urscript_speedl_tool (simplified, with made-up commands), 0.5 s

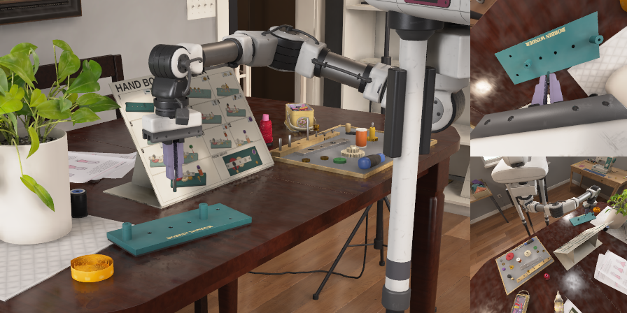R -128 460 1509, 1 100 0, -85 1 -52, 7. Base. Camera 583, 0 27 96, 100 1 0

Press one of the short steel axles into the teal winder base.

speedl(in_tool([0.070, 0.131, 0.077, 0.00, 0.00, -0.04]), a=5)
rq_move(254)
set_base([0.000, 0.000, 0.000])
